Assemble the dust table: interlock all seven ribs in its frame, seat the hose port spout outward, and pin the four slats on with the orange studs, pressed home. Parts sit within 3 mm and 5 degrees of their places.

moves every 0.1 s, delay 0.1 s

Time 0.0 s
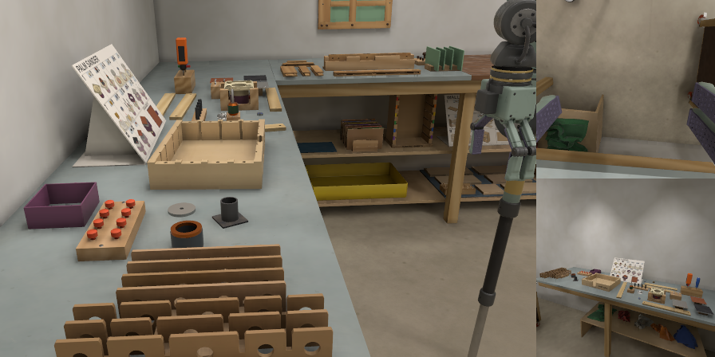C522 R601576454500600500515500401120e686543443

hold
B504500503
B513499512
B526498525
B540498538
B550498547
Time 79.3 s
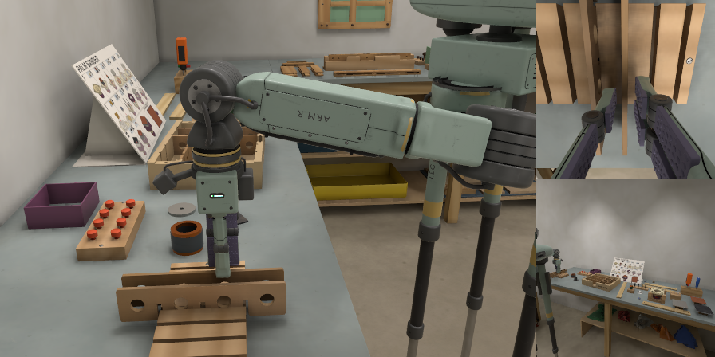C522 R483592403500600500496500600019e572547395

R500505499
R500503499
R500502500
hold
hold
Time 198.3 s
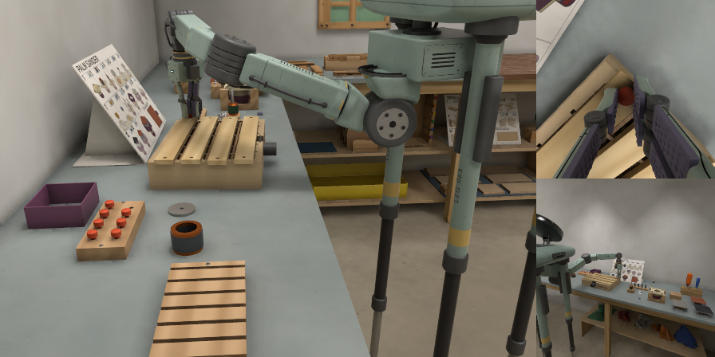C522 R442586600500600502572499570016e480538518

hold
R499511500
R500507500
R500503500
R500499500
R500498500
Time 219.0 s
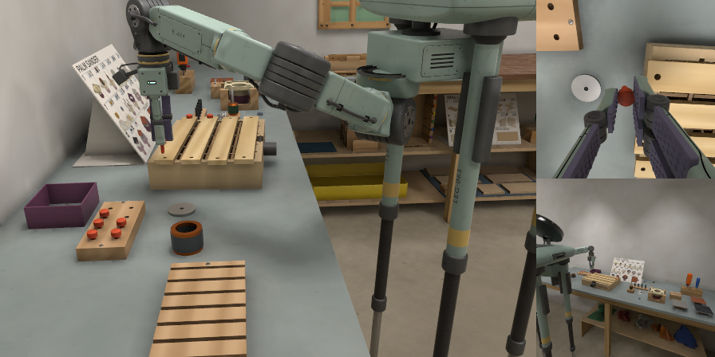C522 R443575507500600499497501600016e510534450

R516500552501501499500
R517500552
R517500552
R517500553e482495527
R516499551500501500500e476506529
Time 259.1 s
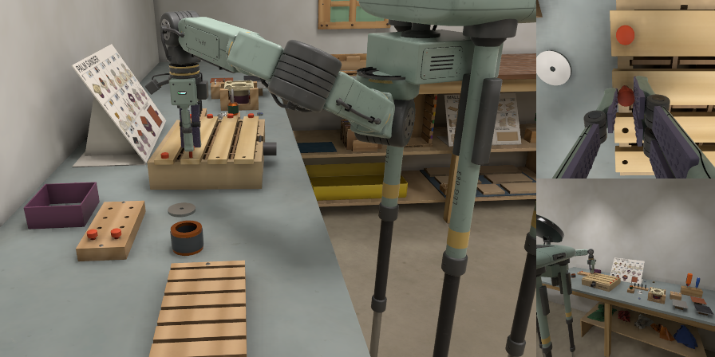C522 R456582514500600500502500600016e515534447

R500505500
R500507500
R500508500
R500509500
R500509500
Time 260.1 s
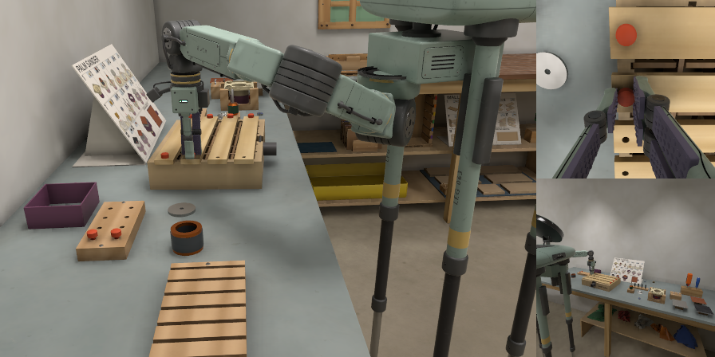C522 R456587514499600500502500600016e515536446

hold
R500511500
R500507500
R500503501
R500499501
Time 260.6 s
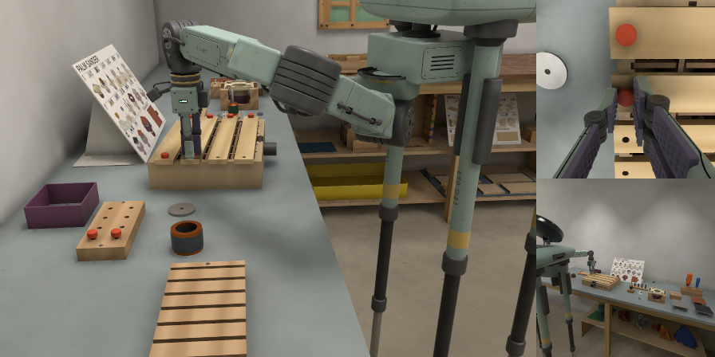C522 R456587514499600500502500600016e515536446

hold
R500498501
hold
hold
R500500500
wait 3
R500500500500500500510
hold
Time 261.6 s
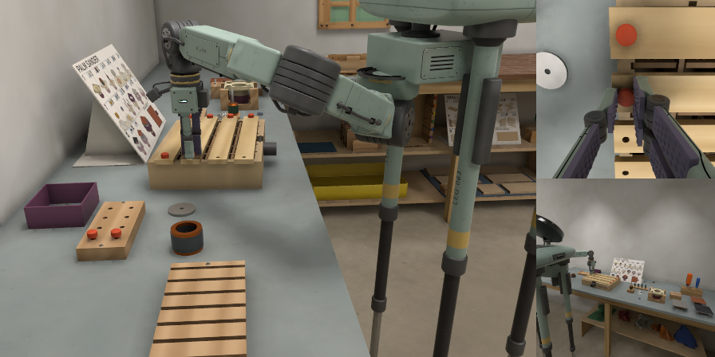C522 R456587514500600500502500600016e515536446

hold
hold
hold
hold
R500489500
R499479497
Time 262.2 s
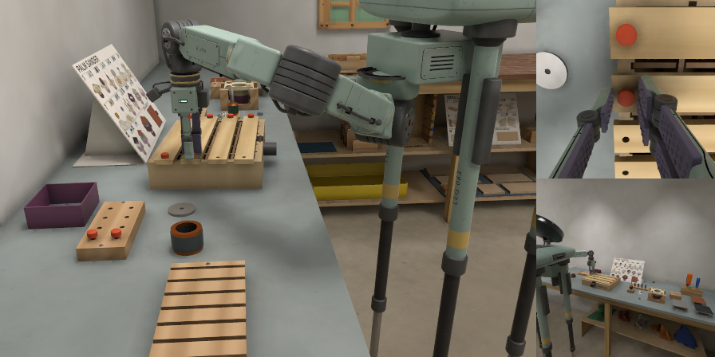C522 R456587514500600500502500600026e515536446

R494475483500499500503
R488478466
R484487455500499500500
R482497452499499500500
R482503451499498500500
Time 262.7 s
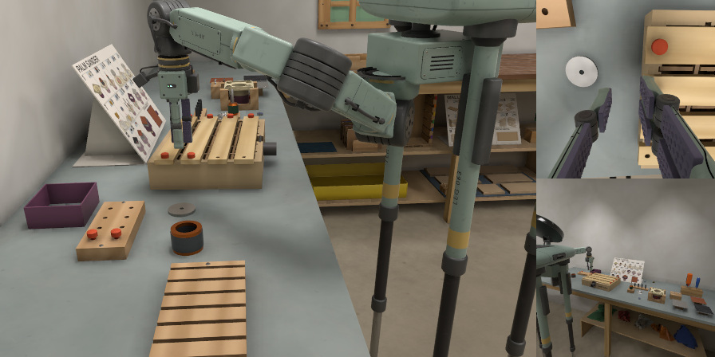C522 R451576502499600501501499600029e519534444

R482505449
R483505449500499500500
R483505449499499500500
R482505450499498500500
R482505451
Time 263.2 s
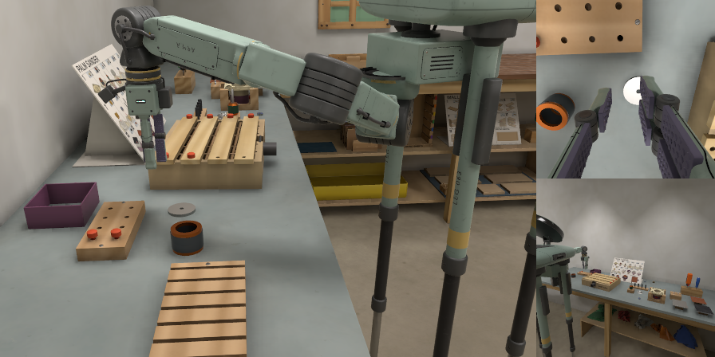C522 R442578475500600500499500600029e523538440

R483507451499499500500
R483510452499499500500
R485515458
R488518467499499501500
R493518481
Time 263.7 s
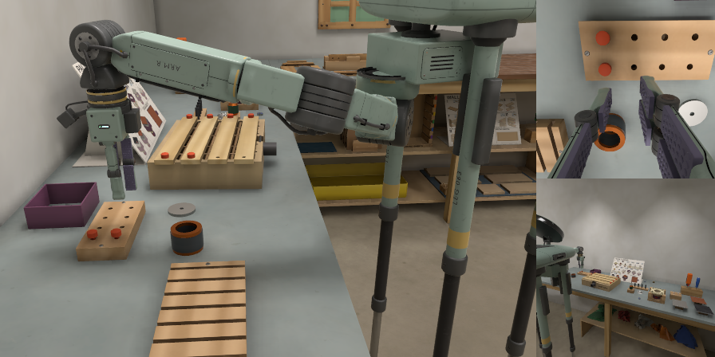C522 R433583450501600501496499600029e520543439

R496515492
R498511499
R500507500
R500504500
R500502500
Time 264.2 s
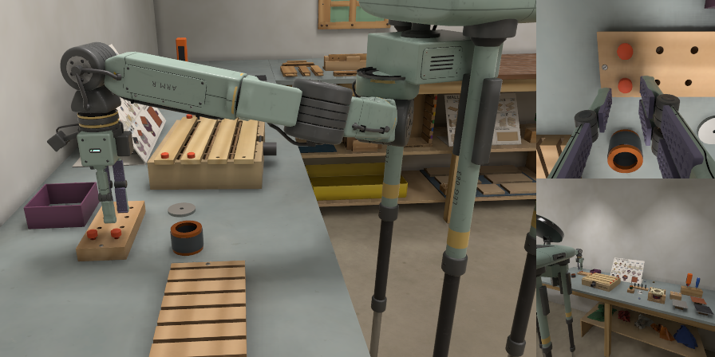C522 R431590445500600500496500600029e520546438

hold
hold
hold
R500508500
R500516500
R500517500
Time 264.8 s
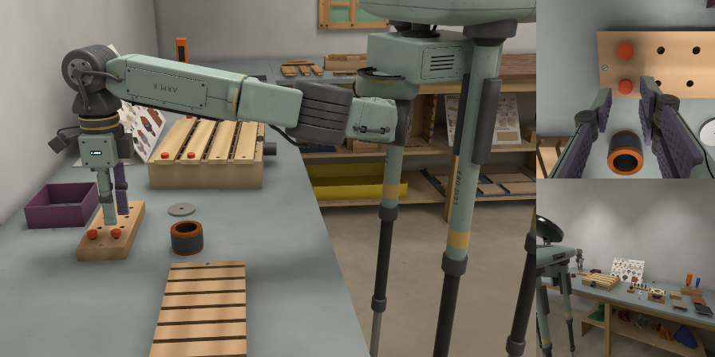C522 R431591445500600500496500600029e520547438

R500513501
R500508500
R500505500
hold
R500501500
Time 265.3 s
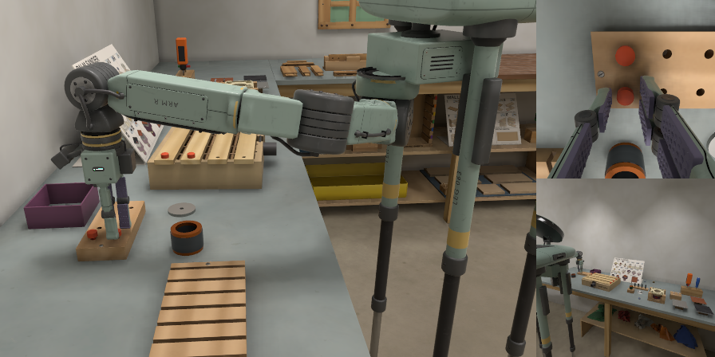C522 R431598445500600500496500600029e520550437

R500500500501500500471
hold
hold
hold
hold
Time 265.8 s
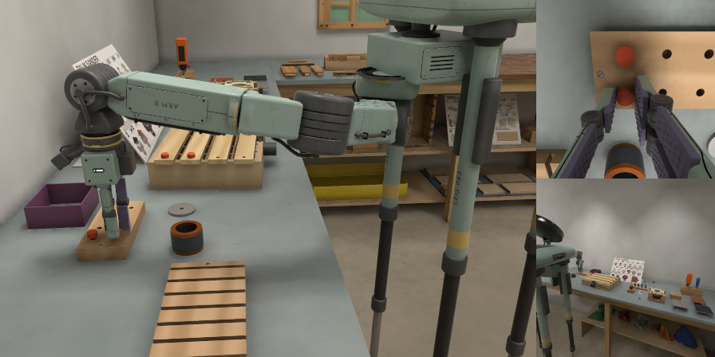C522 R431598445500600500496500600017e521550437

hold
hold
hold
hold
hold
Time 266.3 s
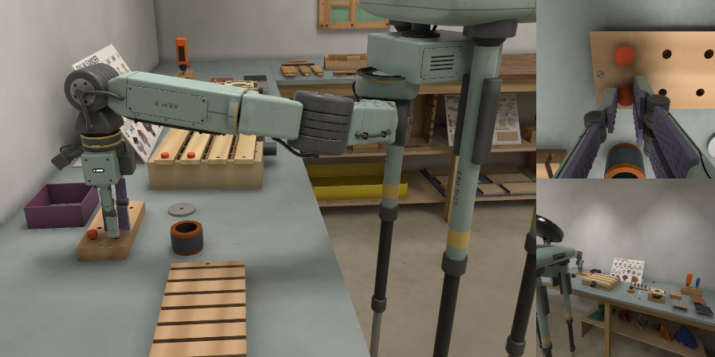C522 R431598445500600500496500600016e521550437

R500490500
R500477500
R500462500
R502453503
R509459517
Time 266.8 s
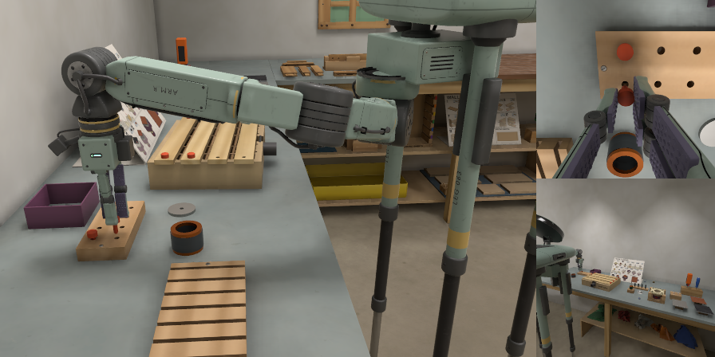C522 R431589445500600501496499600016e520546438

R518471532
R524483542500501499500
R526491546e513496495
R527498546500501499500e511498495
R527500547501502499500e510496497
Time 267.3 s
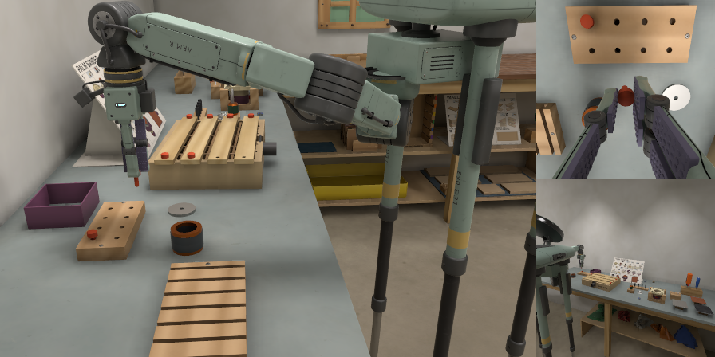C522 R441575461500600500497500600016e525538439

R528500548
R527500548501501500500
R527500548
R527500548501501499500
R527500548501502499500
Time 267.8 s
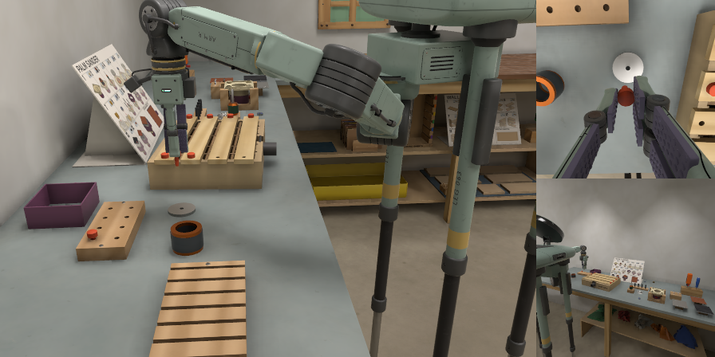C522 R455574486499600499499501600016e529534438

R527501548
R524502544
R521504538501501499500e487502505
R516505528e483514502
R510506517501501500500e487513501
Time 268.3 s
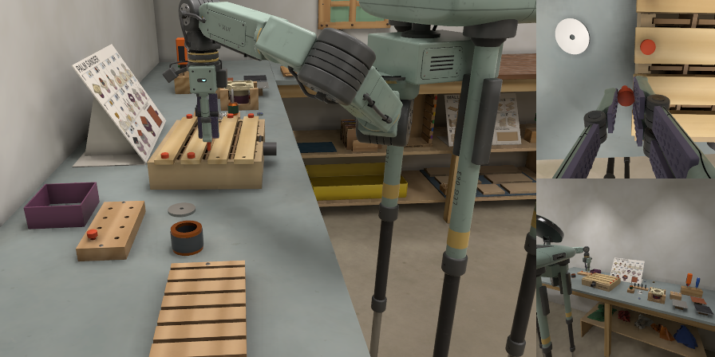C522 R468575510500600499501501600016e526531442

R504507508
R501506503
hold
R500502500
R500501500
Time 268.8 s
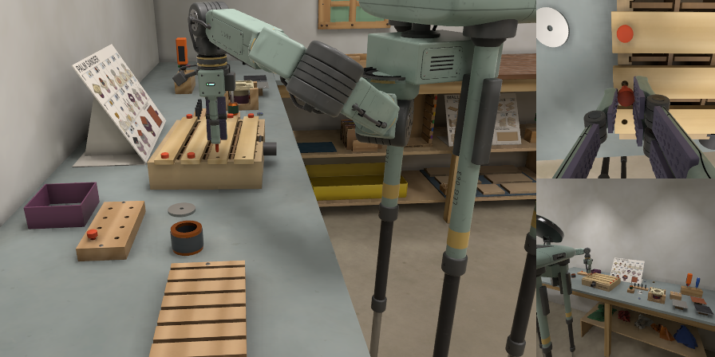C522 R471578514500600500502500600016e522535442

R500501500
hold
hold
R500503499
R500505499
R500507499
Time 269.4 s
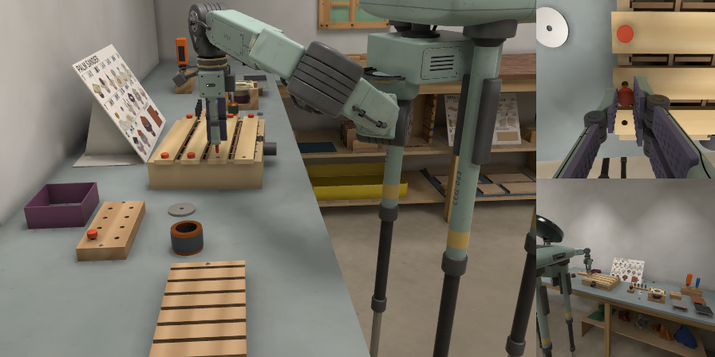C522 R471579514500600500502500600016e522535442

R500507500
R500506500
R500504500
R500503500
hold
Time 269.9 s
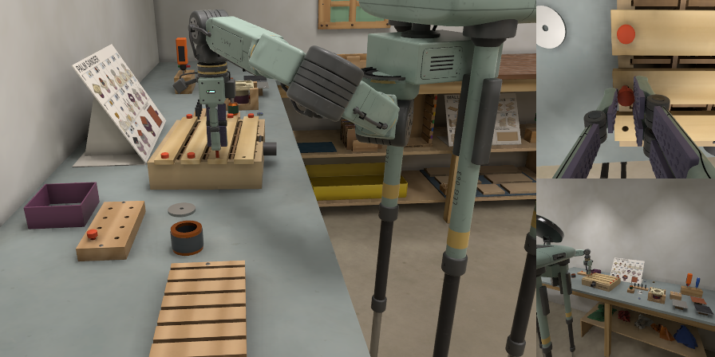C522 R471582514500600500502500600016e522536441

hold
hold
R500502500
R500505500
R500508500
R500509500
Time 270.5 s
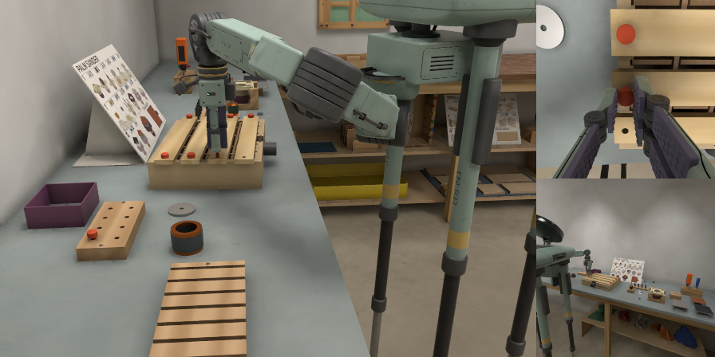C522 R471583514500600500502500600016e522537441

R500509500
R500509500
R500509500
R500512500
R500514500
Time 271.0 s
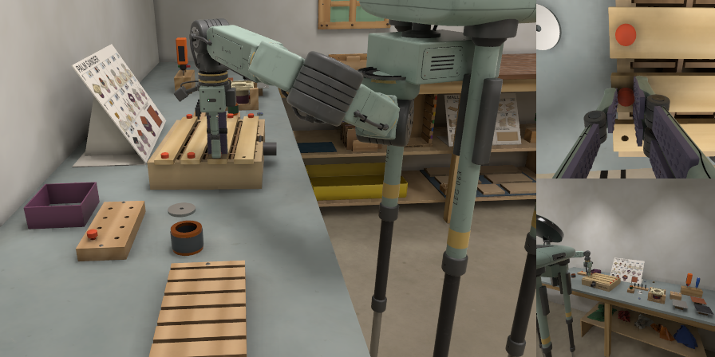C522 R471586514499600500502500600016e522538440

R500515500
hold
hold
R500511500
R500507500
R500503500
